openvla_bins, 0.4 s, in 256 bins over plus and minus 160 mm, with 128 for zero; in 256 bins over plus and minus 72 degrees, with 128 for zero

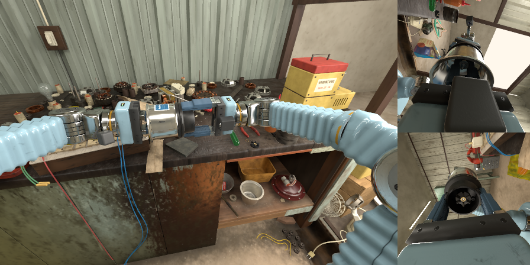R -31 -33 445, -98 11 -15, -1 79 62, 70. L -70 -28 438, 98 -5 21, 7 -85 -53, 20. Camera 416, 0 -82 -57

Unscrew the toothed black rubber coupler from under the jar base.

128 128 128 128 128 128 165 127 127 131 133 127 130 1
